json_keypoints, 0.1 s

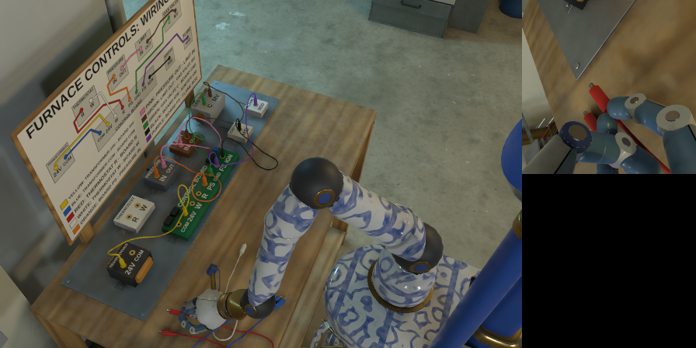R 525 273 877, 75 14 -65, -64 -12 -76, 14, tips 0 29 102, 8 3 144, -8 3 144. Base. Camera 138 685 2071, 26 -58 -77, -91 -41 1
{"arm": {"points": [434.8, 256.1, 955.0, 535.8, 274.8, 890.6, 514.0, 270.7, 864.3], "thumb": [0.0, 28.6, 102.3], "index": [8.0, 2.8, 143.7], "middle": [-8.1, 2.7, 143.7]}, "base": [0.0, 0.0, 0.000]}

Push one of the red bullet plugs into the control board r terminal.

{"arm": {"points": [434.9, 256.3, 987.8, 531.3, 274.0, 917.8, 518.6, 271.7, 902.6], "thumb": [0.0, 28.6, 102.4], "index": [-4.0, 1.8, 137.4], "middle": [4.3, 2.1, 137.1]}}
